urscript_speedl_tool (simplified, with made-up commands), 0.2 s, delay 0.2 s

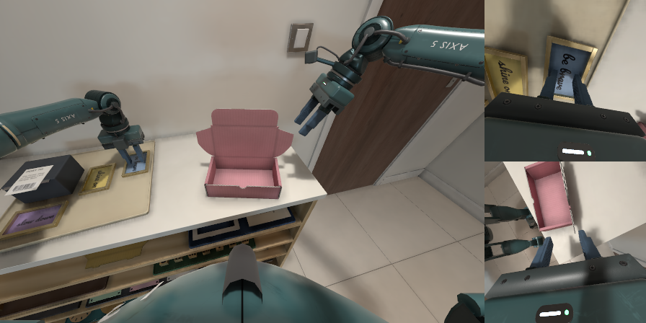R 161 237 398, -46 89 -1, 5 4 100, 50. L -384 405 446, -1 100 -1, 95 1 31, 30. Base. Head 0 43. Camera 433, 0 68 73, 100 0 0

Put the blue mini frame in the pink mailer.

right: speedl(in_tool([0.000, 0.000, 0.000, 0.00, 0.00, 0.00]), a=5)
right: rq_move(139)
left: speedl(in_tool([-0.001, -0.049, 0.000, 0.00, 0.00, 0.00]), a=5)
left: rq_move(185)
set_base([0.000, 0.000, 0.00])
set_head([0.00, 0.00])
